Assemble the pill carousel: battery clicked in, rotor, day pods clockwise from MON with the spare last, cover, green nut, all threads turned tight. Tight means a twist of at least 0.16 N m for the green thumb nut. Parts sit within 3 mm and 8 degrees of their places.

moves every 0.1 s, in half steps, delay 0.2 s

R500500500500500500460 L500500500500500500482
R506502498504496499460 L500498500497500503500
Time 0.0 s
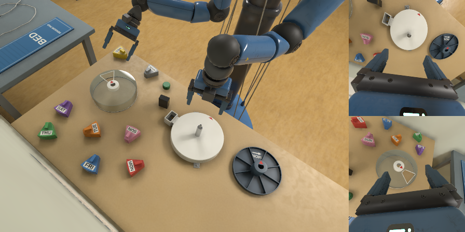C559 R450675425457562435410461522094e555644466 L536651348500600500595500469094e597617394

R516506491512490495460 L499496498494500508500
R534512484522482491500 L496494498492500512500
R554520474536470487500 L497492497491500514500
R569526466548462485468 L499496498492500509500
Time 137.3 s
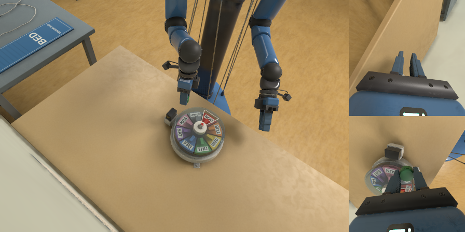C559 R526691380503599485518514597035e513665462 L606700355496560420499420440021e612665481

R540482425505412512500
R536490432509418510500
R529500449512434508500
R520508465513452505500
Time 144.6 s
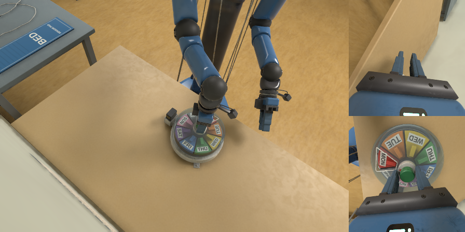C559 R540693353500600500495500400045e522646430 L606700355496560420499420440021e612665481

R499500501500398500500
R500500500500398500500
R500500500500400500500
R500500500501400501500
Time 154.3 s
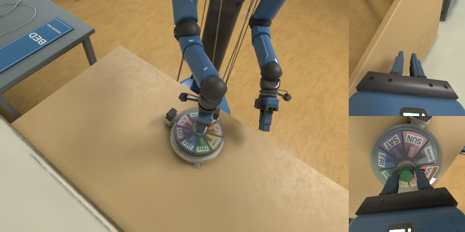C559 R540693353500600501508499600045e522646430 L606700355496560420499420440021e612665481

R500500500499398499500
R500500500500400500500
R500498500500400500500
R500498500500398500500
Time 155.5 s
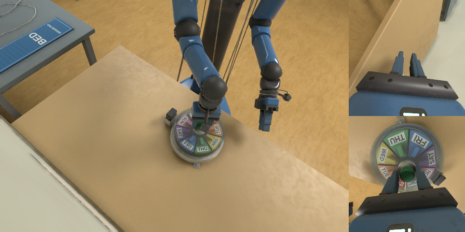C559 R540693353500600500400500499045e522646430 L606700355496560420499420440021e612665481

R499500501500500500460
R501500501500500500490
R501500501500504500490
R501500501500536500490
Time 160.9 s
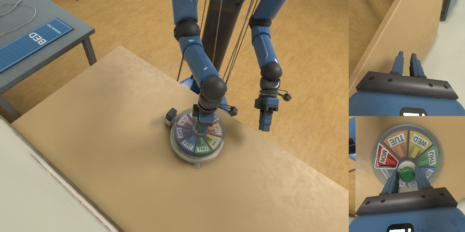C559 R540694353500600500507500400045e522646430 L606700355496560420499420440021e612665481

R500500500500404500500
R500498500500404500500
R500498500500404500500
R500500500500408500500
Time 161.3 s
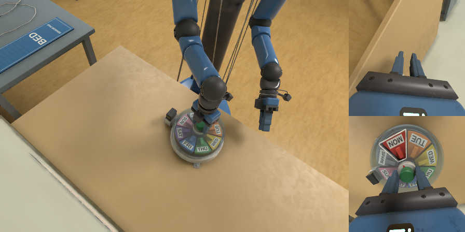C559 R540694353500600500572500431045e522646430 L606700355496560420499420440021e612665481

R499500501500438500500
hold
R500500500500496500500
R500500500500500500492
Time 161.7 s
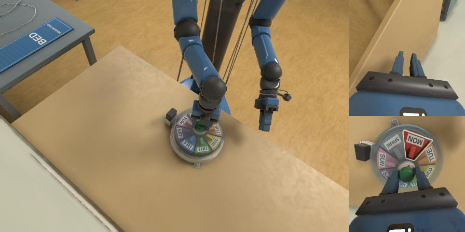C559 R540694353500600500599500487045e522646431 L606700355496560420499420440021e612665481

hold
hold
hold
R501500501500500500492
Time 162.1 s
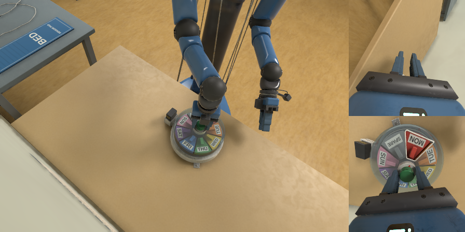C559 R540694353500600500599500488045e522646431 L606700355496560420499420440021e612665481

hold
R501498501500502500500
R501500501500528500500
R500500500500564500492
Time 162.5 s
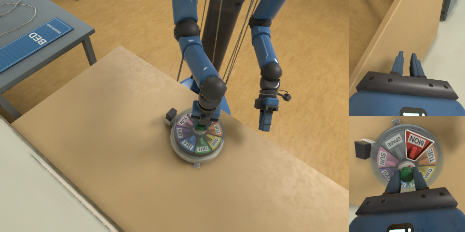C559 R540694353500600500599500488035e522646431 L606700355496560420499420440021e612665481

R500500500500580500500
R500500500500584500500
R501500501500584500500
R501500501500584500500
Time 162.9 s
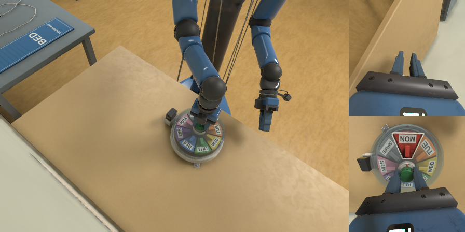C559 R540694353500600500587500451035e522646430 L606700355496560420499420440021e612665481

R501500501500584500500
R501500501500586500500
R500500503500584500500
R500500503500584500500
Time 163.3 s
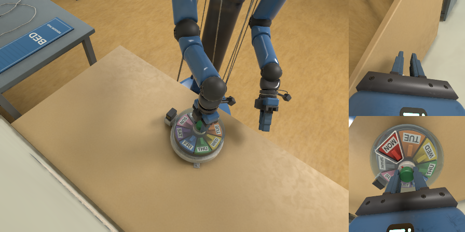C559 R540694353500600500539500408035e522646431 L606700355496560420499420440021e612665481

R500500503501584499500
R500500503501584499500
R500500503500586500500
R500500503500584500500
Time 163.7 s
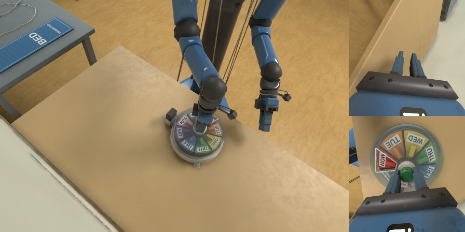C559 R540694353500600500476500403035e522646430 L606700355496560420499420439021e612665481

R500500503501558499500
hold
R498500504500506500500
hold
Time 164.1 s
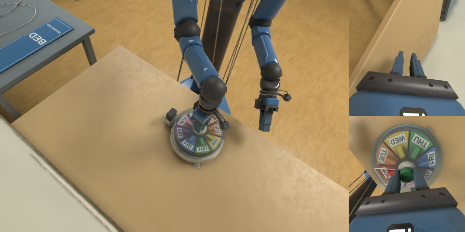C559 R540694353500600500428500430036e522646430 L606700355496561420499420439021e612665481

hold
R498500504501514501500
R498500504501530501500
R501500504500526500500
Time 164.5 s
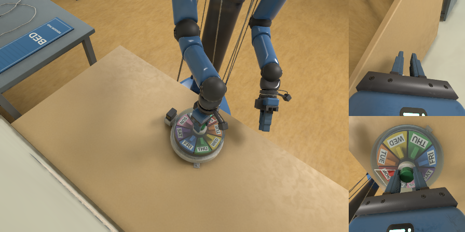C559 R540694353500600500427500432035e522646430 L606700355496561420499420439021e612665481

hold
hold
R501500501500518500500
R501500501501532499500
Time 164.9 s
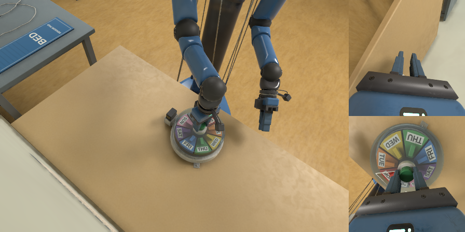C559 R540694353500600500417500444034e522646430 L606700355496560420499420440021e612665481

R500500503501524499500
hold
hold
R500498503500504500520
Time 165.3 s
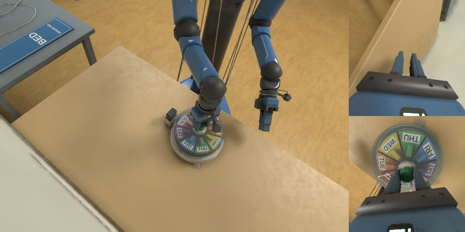C559 R540694353500600500411500455035e522646430 L606700355496560420499420439021e612665481

hold
hold
hold
R501500501
hold
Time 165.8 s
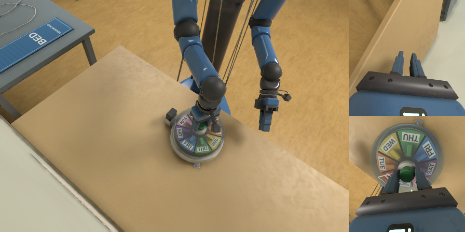C559 R540694353500600500410501457050e522646430 L606700355496560420499420440021e612665481

R500498500
R499492499
R500486500
R499474501
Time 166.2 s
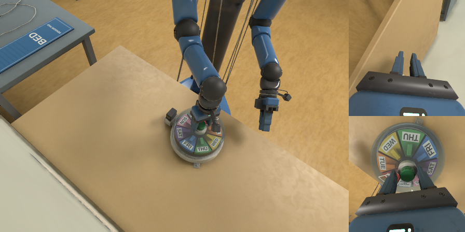C559 R540694353500600500410501457055e522646431 L606700355496560420499420440021e612665481

R494466505497498500500
R484466512489498499500
R471470524482498498500
R454476539470498497500
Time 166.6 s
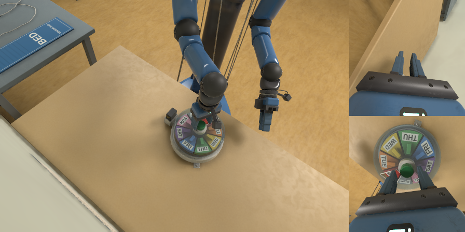C559 R540688354501600499410500457055e522646431 L606700355496560420499420440021e612665481

R440484550460496498500
R429486559453496499500
R421484564448500502500
R418480567445502505500
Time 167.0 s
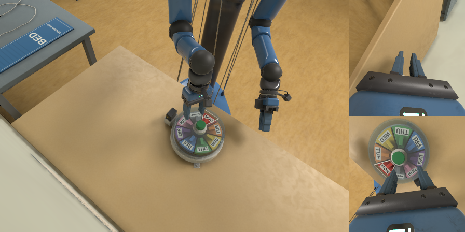C559 R530683361503597477411492456055e516658447 L606700355496560420499420439021e612665481

R418478567444504507500
R421480564449506509500
R430480556454506509500
R450484540466506507500
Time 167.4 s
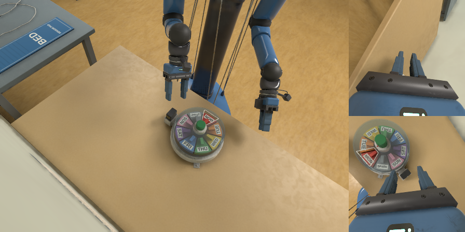C559 R512679376500580440411472464055e509669482 L606700355496560420499420440021e612665481

R469492526479504503500
R485498511490502501500
hold
R500500500
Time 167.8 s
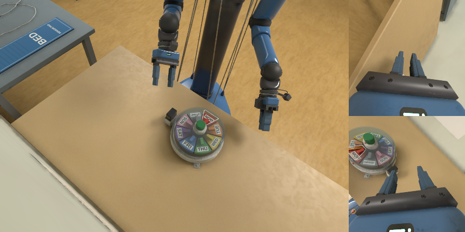C559 R501675386494561421411460476055e510668506 L606700355496560420499420440021e612665481

hold
hold
R500500500
hold
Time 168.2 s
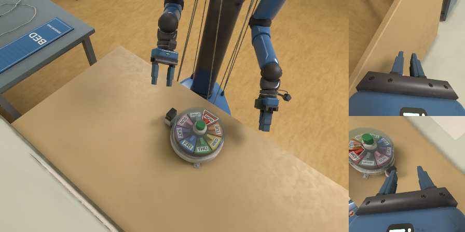C559 R500675386493560421411460477055e510667508 L606700355496560420499420440021e612665481

hold
hold
hold
hold
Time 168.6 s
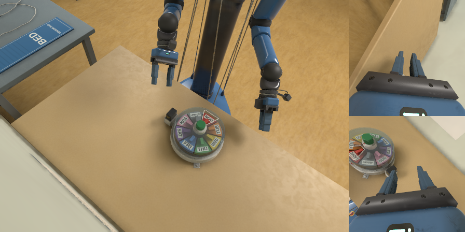C559 R500675386493561421411460477055e510667508 L606700355496560420499420440021e612665481

hold
hold
hold
hold
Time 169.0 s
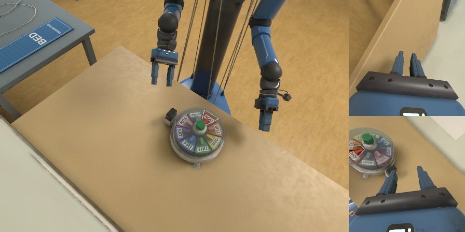C559 R500675386493561421411460477055e510667508 L606700355496560420499420440021e612665481

done
